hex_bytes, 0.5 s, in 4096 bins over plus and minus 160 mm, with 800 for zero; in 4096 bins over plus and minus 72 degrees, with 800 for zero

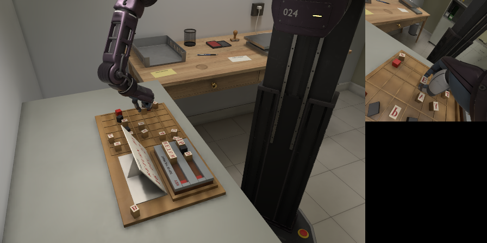R -135 507 831, -9 98 19, 93 1 37, 6, tips 13 26 104, 13 53 105, 6 37 55, -8 33 49, -18 33 45. Base. Camera 591, 0 56 83, 100 0 0

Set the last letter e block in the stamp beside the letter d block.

175985651800800800FFF80080080080080080080180D7E580280B7E87FC8057F2800800800
